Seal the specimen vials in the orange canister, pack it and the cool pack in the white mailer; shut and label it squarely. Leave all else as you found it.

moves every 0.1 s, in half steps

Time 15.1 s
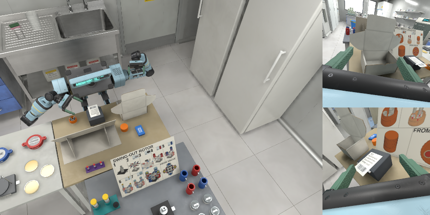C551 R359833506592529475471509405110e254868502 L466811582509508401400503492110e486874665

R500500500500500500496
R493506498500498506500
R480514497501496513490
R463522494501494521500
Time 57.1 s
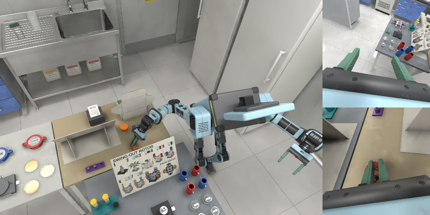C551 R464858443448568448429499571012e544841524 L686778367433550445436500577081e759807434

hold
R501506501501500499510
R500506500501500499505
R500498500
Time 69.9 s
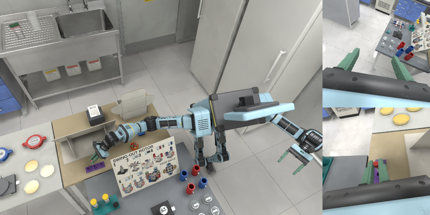C551 R401846402436560452440500580012e499828471 L686778367433550445436500577081e759807434

R585488551500492503500
R588490551499492501500
R590490552499492499500
R590488552500490500500
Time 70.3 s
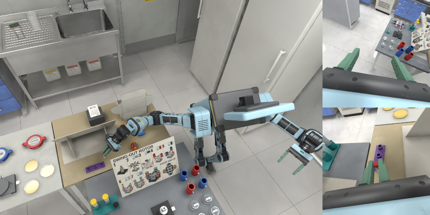C551 R422842415438558448436499577012e508836490 L686778367433550445436500577081e759807434

R590486552500490500500
R590486552500490500500
R588482554501490499500
R588480554501490499500
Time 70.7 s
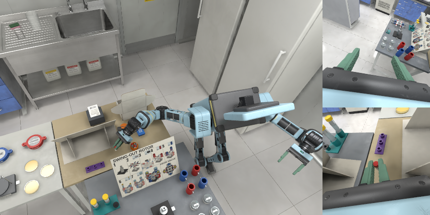C551 R440838427441558445431498572012e519840505 L686778367433550445436500577081e759807434

R587484555500490497500e560510556
R585490557501490496500e566512553
R585502559503488497500
R584512561501484499500
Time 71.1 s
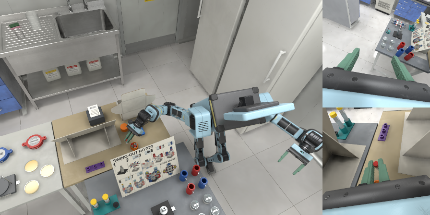C551 R459837439446560441426498567012e534842517 L686777367433550445436500577081e759807434

R581526561500484497500
R577536559500484497500
R563534551499486499500
R547528538499488499500
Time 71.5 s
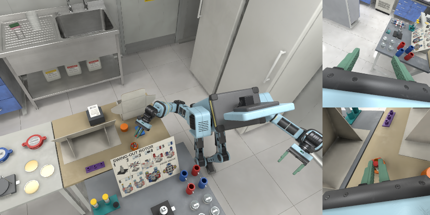C551 R473843451453560436419499559012e553845526 L686778367433550445436500577081e759807434

R527518522
hold
hold
hold
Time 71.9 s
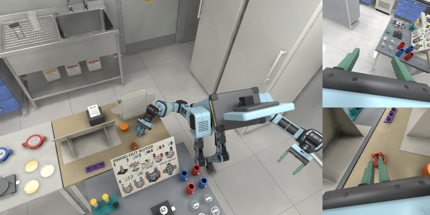C551 R475844453454560435418500557012e558845527 L686778367433550445436500577081e759807434

R486500483
R474502467
R472514466e464514480
R481526474
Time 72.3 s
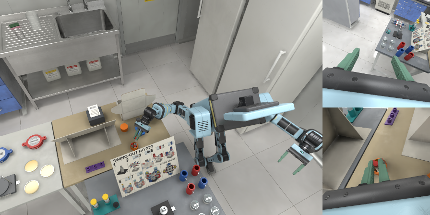C551 R471846447454560435418500557012e552847524 L686778367433550445436500577081e759807434

R490532487
R496532496
R500530500
R500528500
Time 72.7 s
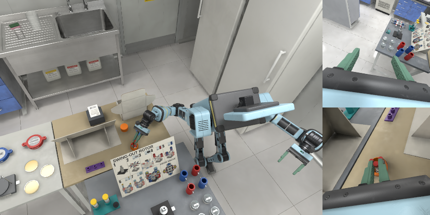C551 R470853446454560435418500557012e553850522 L686778367433550445436500577081e759807434

R500532500
R500534500
R501522501
hold
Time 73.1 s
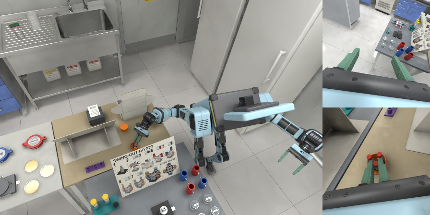C551 R470858446454560434418500557012e556853521 L686778367433550445436500577081e759807434

hold
R500502500
R500502500501500499510
R500502500500500500505
hold
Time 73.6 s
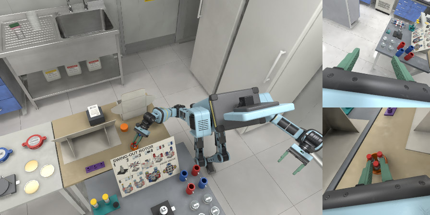C551 R470858446454560435418500557019e556853521 L686778367433550445436500577081e759807434

hold
R500496500
R503482506
R505466514501500499517
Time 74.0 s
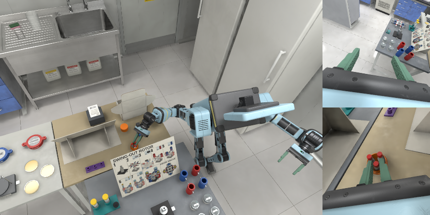C551 R470857446454560434418500557017e556852521 L686778367433550445436500577081e759807434

R502458525501506499500
R494460534500514497531
R485470537501518496500
R480476536503520497526e496488507
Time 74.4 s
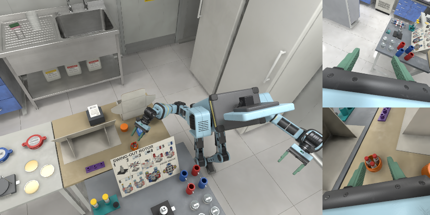C551 R469849453450562439423501564055e555847525 L686778367433550445436500577081e759807434

R475480543503524497500
R475488552503528494511
R473498565503532494500
R472508572504534493500
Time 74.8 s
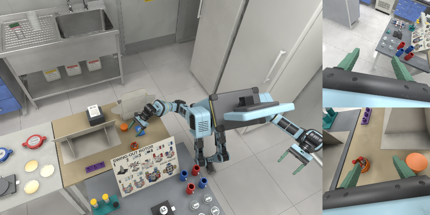C551 R464846464441565452438501578080e555844527 L686778367433550445436500577081e759807434

R470512573506534494500
R472512569504534496500
R476508565503534494500e500500500
R478502558503534494500
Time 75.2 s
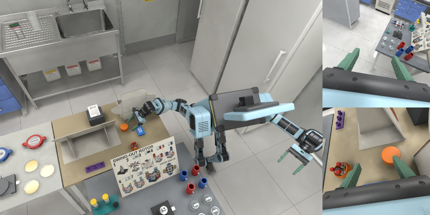C551 R458848479434569470459501591080e556843528 L686778367433550445436500577081e759807434

R484500544504528496500
R487498532503522497500
R494498517501512499500
hold
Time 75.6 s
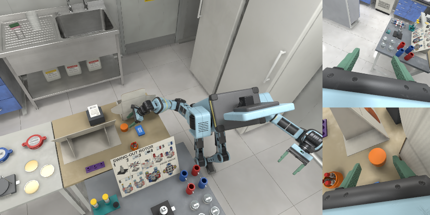C551 R455848486432570481474501597080e555842528 L686778367433550445436500577081e759807434

R500500500
hold
R499502499
R492516497
R483534497
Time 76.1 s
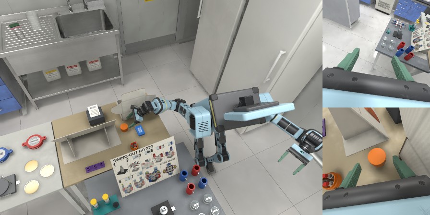C551 R454849486431571482475500597080e554842528 L686778367433550445436500577081e759807434

R477546494
R473546492
R473542492
R475536494
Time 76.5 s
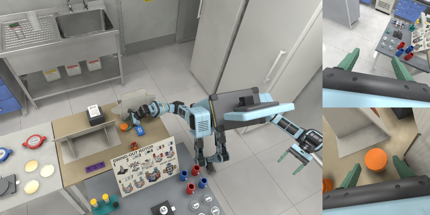C551 R448860484432571482474500597080e552846524 L686778367433550445436500577081e759807434

R475534494
R477528494
R487516496
hold
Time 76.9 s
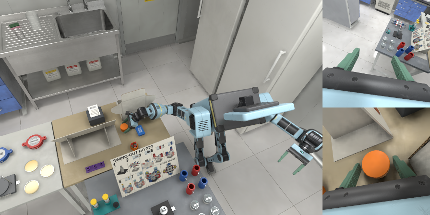C551 R444865483432571482474500597080e550848522 L686778367433550445436500577081e759807434

hold
R500500500500500500466
hold
hold
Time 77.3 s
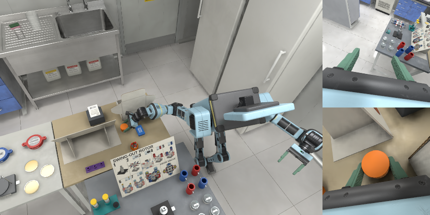C551 R444865483432571482475500597059e550848522 L686778367433550445436500577081e759807434

hold
hold
hold
R500476500
R504454496500498500500e490484507
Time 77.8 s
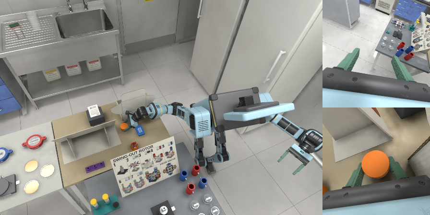C551 R444862483432571482474500597059e549848522 L686778367433550445436500577081e759807434

R522448482500486500500e498480513
R542454465500474500500e510480519
R553464457500466500500e519482520
R556474454500464500500e521488516
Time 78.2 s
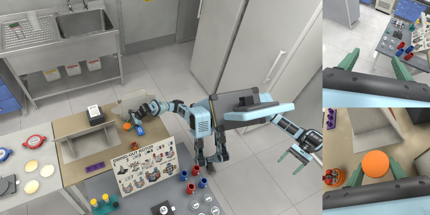C551 R454853476436571469456500590059e551844526 L686777367433550445436500577081e759807434

R557478453500464500500
R559480454500464500500
R559480454500464500500
R556480457499464499500
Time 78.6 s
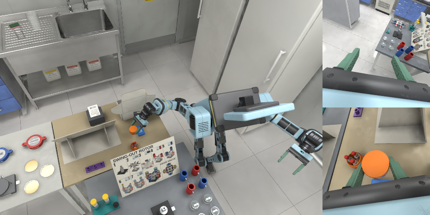C551 R466848466446571454434499575059e555841529 L686778367433550445436500577081e759807434

R546484464499470499500
R534488472500478500500
R519494485
hold
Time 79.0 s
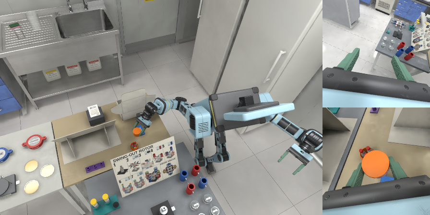C551 R472846461453571447425500566059e556840530 L686778367433550445436500577081e759807434

hold
hold
hold
R495500480
R489502457
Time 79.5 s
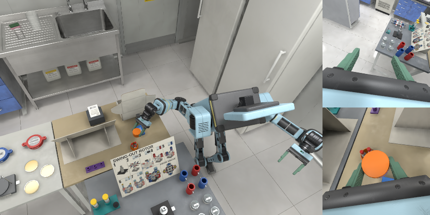C551 R472846459453571447425500566059e555840529 L686778367433550444436500577081e759807434

R484504437e449510477
R483504430e444512471
R484512435500498500500
R488520447
